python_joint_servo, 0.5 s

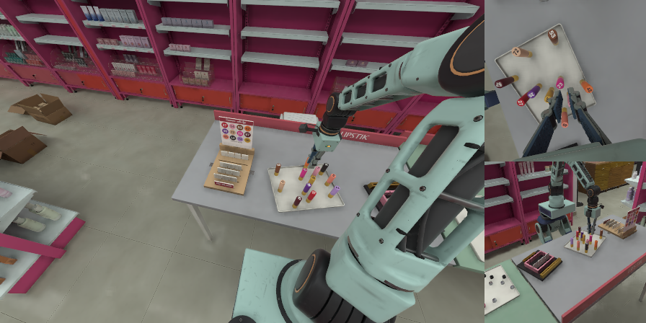R joints 25 27 24 110 -16 45 -89, 494 -43 125, 3 -1 -100, 99 12 3, 16. Torso joints 361. Base. Camera -5 152 672, 62 14 -77, 22 -98 0
arm.servo_j([0.437, 0.473, 0.426, 1.913, -0.279, 0.780, -1.549])
arm.gripper.move(0.016)
torso.move(0.361)
base.move(0.000, 0.000, 0.000)

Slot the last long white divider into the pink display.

arm.servo_j([0.158, 0.510, 0.424, 1.851, -0.303, 0.796, -1.215])
